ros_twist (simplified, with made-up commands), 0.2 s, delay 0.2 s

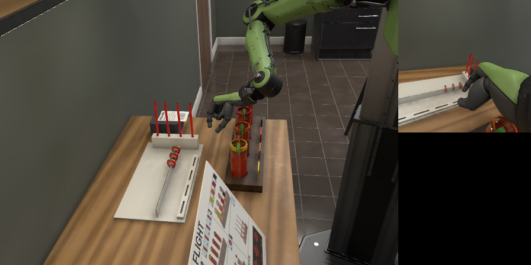R 284 -499 1029, 39 -24 -89, -28 -95 13, 9, tips 15 30 124, 15 64 125, 6 44 74, -10 40 66. Base. Camera 1133 -21 1644, -71 -45 -55, -50 86 -6

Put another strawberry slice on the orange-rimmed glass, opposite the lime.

twist: {linear: {x: 0.015, y: -0.106, z: -0.074}, angular: {x: 0.00, y: -0.09, z: -0.68}}
gripper: {position: 0.009}
thumb: {thumb_x: 0.000, thumb_y: 0.000, thumb_z: 0.000}
index: {index_x: 0.000, index_y: 0.000, index_z: 0.000}
middle: {middle_x: 0.000, middle_y: 0.000, middle_z: 0.000}
ring: {ring_x: 0.000, ring_y: 0.000, ring_z: 0.000}
cmd_vel: {linear: {x: 0.000, y: 0.000}, angular: {z: 0.00}}
